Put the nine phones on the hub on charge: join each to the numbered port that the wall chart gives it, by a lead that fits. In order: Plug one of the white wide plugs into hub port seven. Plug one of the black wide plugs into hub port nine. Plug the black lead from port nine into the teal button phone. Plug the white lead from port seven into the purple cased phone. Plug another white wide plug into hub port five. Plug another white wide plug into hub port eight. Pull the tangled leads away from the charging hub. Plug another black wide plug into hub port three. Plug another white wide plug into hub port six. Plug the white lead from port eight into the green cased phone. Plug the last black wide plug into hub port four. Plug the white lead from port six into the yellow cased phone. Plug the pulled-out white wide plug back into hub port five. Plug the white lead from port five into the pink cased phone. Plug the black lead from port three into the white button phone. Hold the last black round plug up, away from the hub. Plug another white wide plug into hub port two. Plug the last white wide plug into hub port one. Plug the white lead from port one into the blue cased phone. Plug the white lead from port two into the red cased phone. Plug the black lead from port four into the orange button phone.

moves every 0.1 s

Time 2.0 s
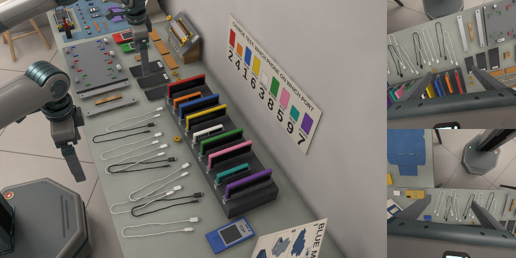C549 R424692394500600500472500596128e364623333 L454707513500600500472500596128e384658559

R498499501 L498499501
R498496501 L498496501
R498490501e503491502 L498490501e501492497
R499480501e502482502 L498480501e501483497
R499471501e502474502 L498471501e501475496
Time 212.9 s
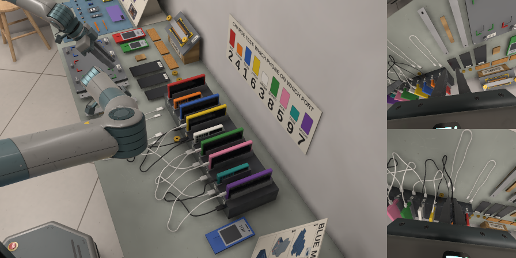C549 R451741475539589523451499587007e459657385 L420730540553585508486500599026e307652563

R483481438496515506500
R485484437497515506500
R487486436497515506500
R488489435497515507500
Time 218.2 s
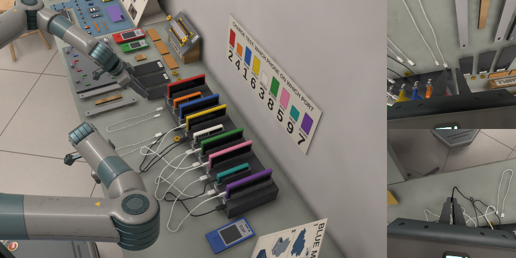C549 R442757414526597502494500600007e467677342 L452758526547587517465500594026e348683556

L525518488500495500500
L516518491500497500500
L509516495
L503511497
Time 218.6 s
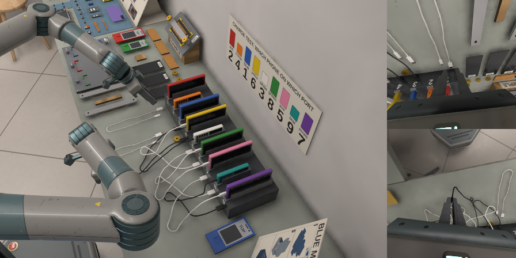C549 R441757414526597502494500600007e467677342 L459765523545587519461500592026e357687553

hold
hold
hold
L504505501501498499500
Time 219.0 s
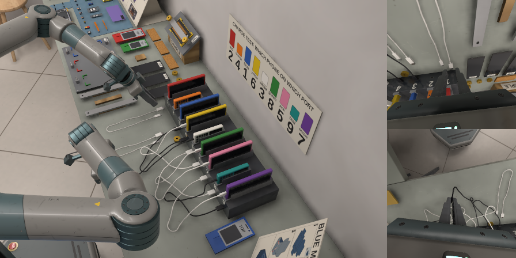C549 R441757414526597502494500600007e467677342 L459766523546587519461500592026e357688552

L509511503501497498500
L512519503501497498500
L512522503501497498500
L509522502501498498500
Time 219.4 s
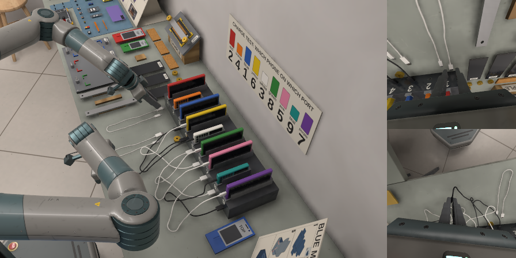C549 R442757414526597502494500600007e467677342 L462772524546586522458500591026e360691550

L505520501501499498500
L502516500
L501511499501500499500
L500506499
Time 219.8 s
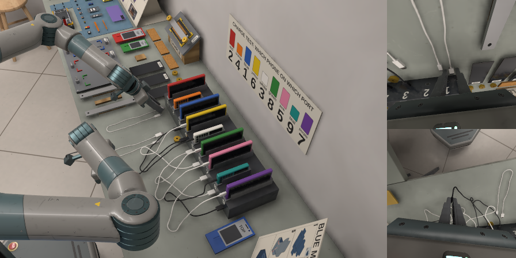C549 R441757414526597502494500600007e467677342 L464778524548585523457500590026e361695549

hold
hold
hold
L499500500500500500474
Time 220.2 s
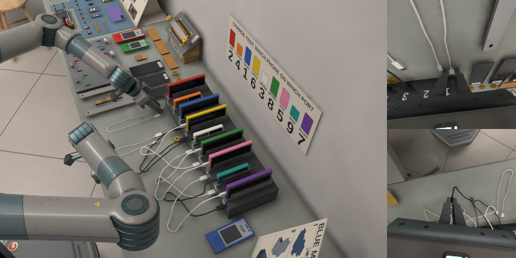C549 R441757414526597502494500600007e467677342 L464778524548585523457500590026e361695549

hold
hold
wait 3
L496494498
L492488495
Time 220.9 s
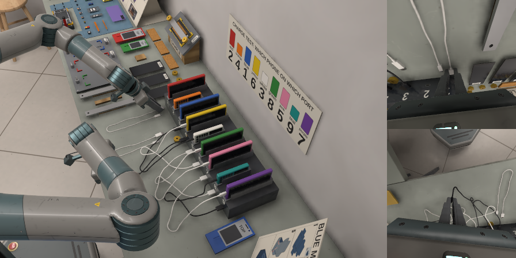C549 R441757414526597502494500600007e467677342 L464778524548585523457500590015e361695549

L489479488
L488475479500501500500
L493480467500502500500
L501488457
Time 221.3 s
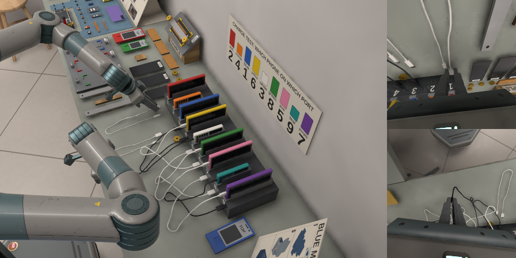C549 R441757414526597502494500600007e467677342 L460772519548585523458500591015e360693550

L511498455500502500500
L518504460500502499500
L522506472
L523505483
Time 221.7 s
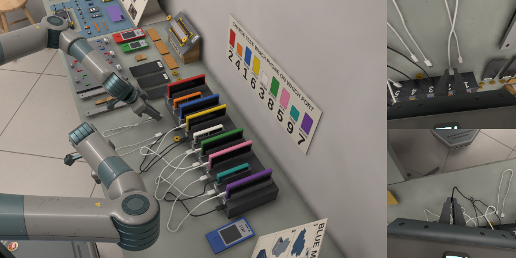C549 R442757414526597502494500600007e467677342 L465772506549584522460500591015e369695544

R499499499 L520502493
L516501498
L510499500
hold
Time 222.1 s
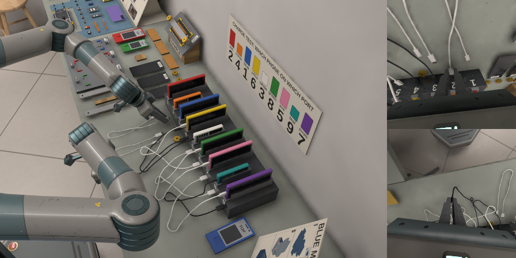C549 R442757414526597502494500600007e467677342 L471773504549584521460500592015e373696541

hold
hold
L499499500
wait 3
L499500500
hold
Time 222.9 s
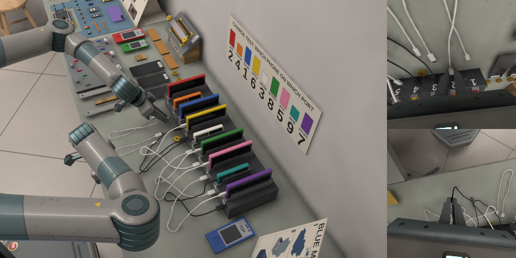C549 R442757414526597502494500600007e467677342 L472773504549584521460500592015e373696541

hold
L499499500
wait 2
L501498501501501500500
L503497502
L504497502
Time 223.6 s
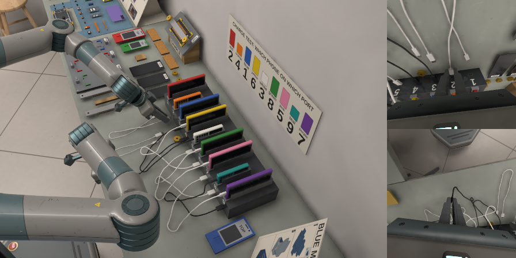C549 R442757414526597502494500600007e467677342 L472773505549584522460500592015e373696541

L504498502
L505498502
L505498502
L505498501
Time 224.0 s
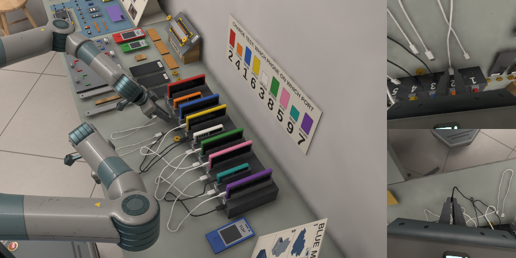C549 R442757414526597502494500600007e467677342 L474773506549584522461500592015e374695540

L504499501
L505499502
L507498503
L508498504
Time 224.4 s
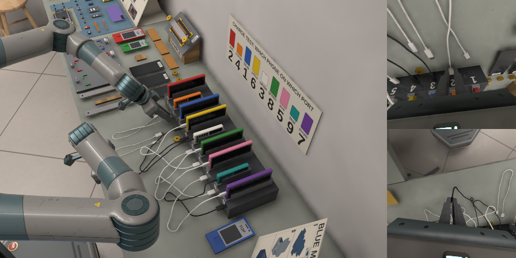C549 R441757414526597502494500600007e467677342 L475773506549585521461500592015e375695540

L510498504
L509498504
hold
L502498501
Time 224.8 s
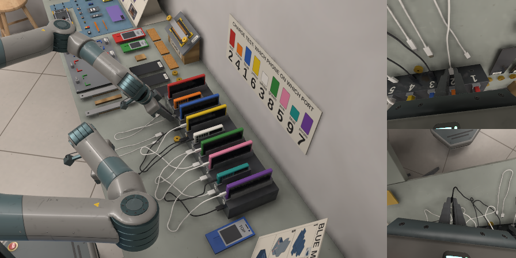C549 R441757414526597502494500600007e467677342 L477773507548585521461499592015e376695539

L499498500
L497498499
hold
L497498499
